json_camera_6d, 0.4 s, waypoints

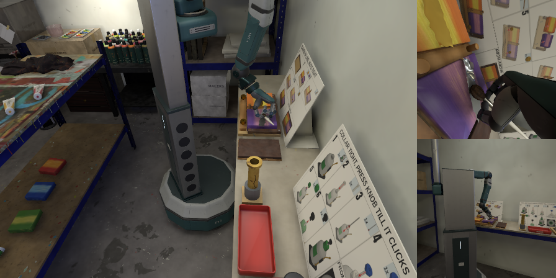R 250 -86 1133, -1 99 14, 100 2 -8, 1, tips 18 35 106, 19 56 108, 7 45 63. Base. Camera 735, -6 -77 -64
{"arm": {"position": [0.250, -0.086, 1.133], "rotation": [0.084, -0.141, 0.986, 0.996, 0.025, -0.082], "gripper": 0.001, "thumb": [0.018, 0.035, 0.106], "index": [0.019, 0.056, 0.108], "middle": [0.007, 0.045, 0.063]}, "base": [0.000, 0.000, 0.000]}

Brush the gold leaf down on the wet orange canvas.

{"arm": {"position": [0.254, -0.103, 1.140], "rotation": [0.050, -0.141, 0.989, 0.999, 0.000, -0.051], "gripper": 0.000, "thumb": [0.020, 0.040, 0.104], "index": [0.020, 0.051, 0.105], "middle": [0.007, 0.045, 0.063]}, "base": [0.000, 0.000, 0.000]}
